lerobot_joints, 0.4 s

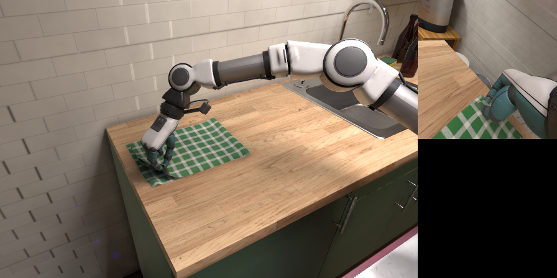R joints -24 60 37 53 3 57 -69, 801 467 47, 0 0 -100, -31 95 0, 0, tips 16 38 122, 16 57 123, 6 44 64, -10 42 57. Camera 214 649 555, 72 -40 -57, -49 -87 0
{"j1.pos": -23.8, "j2.pos": 59.7, "j3.pos": 37.2, "j4.pos": 53.1, "j5.pos": 2.7, "j6.pos": 57.4, "j7.pos": -69.0, "grip.pos": 0, "thumb_x.pos": 15.9, "thumb_y.pos": 38.3, "thumb_z.pos": 122.1, "index_x.pos": 16.2, "index_y.pos": 56.8, "index_z.pos": 123.3, "middle_x.pos": 6.4, "middle_y.pos": 43.7, "middle_z.pos": 64.3, "ring_x.pos": -10.2, "ring_y.pos": 41.6, "ring_z.pos": 56.6}

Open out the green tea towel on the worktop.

{"j1.pos": -23.2, "j2.pos": 59.2, "j3.pos": 37.3, "j4.pos": 52.9, "j5.pos": 2.8, "j6.pos": 58.4, "j7.pos": -69.1, "grip.pos": 0, "thumb_x.pos": 16.9, "thumb_y.pos": 50.4, "thumb_z.pos": 118.5, "index_x.pos": 18.9, "index_y.pos": 43.3, "index_z.pos": 119.1, "middle_x.pos": 6.4, "middle_y.pos": 44.6, "middle_z.pos": 63.1, "ring_x.pos": -10.2, "ring_y.pos": 43.6, "ring_z.pos": 55.6}
